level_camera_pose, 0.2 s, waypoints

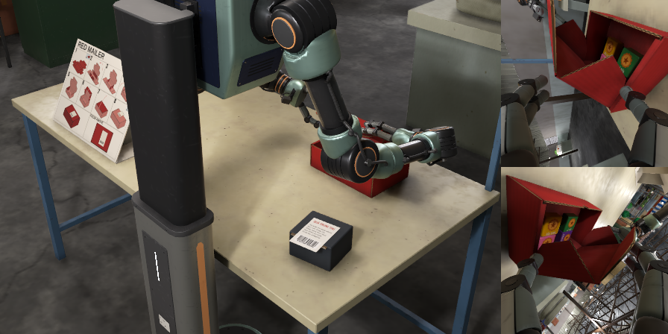R 339 888 1547, -44 44 78, -66 -75 5, 120, tips 0 -69 146, 12 69 146, -12 68 147. L 213 887 1751, 81 34 -48, -30 94 16, 102, tips 0 60 146, 12 -59 147, -12 -59 147. Base. Camera 1048, -1 52 85, 100 3 0
R585722637456544578434425505120t500500500i500500500m500500500 L553722688581534452470594516102t500500500i500500500m500500500 B500500500

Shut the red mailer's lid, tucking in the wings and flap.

R584726636456545578433426506120i500498501 L552726687581534452470594516102
